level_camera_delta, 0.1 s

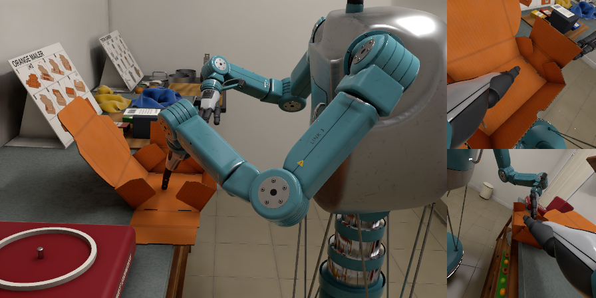R -20 442 1357, 9 98 -20, -34 -16 -93, 29, tips 55 104 74, 27 143 97, 4 152 104. L -39 455 1105, 64 64 43, 77 -53 -35, 30, tips 56 -104 74, 27 -145 96, 4 -154 102. Base. Camera 1317, 1 33 94, 100 -4 0

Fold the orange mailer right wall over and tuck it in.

R500494486506501498502t500500500i500500500m501504491 L502512496496498490497t500500500i500500500m477504500 B500500500
